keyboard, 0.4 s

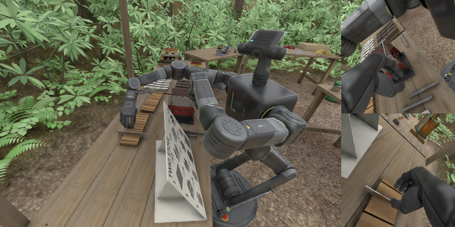R -191 545 680, 0 100 -6, -11 -6 -99, 25, tips 15 27 124, 21 67 126, 4 67 125, -13 68 121, -27 69 110. L 163 443 732, 0 100 4, -17 4 -99, 13, tips 15 -33 124, 23 -60 125, 6 -61 126, -10 -40 66, -22 -39 59. Base. Camera 644, 2 56 83, 100 -4 0

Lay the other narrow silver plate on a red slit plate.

R> f6 w1 e1 x6 thumb 0 4 0 index 0 -7 -1 middle 0 -5 0 ring 0 -4 0 little 0 -5 0
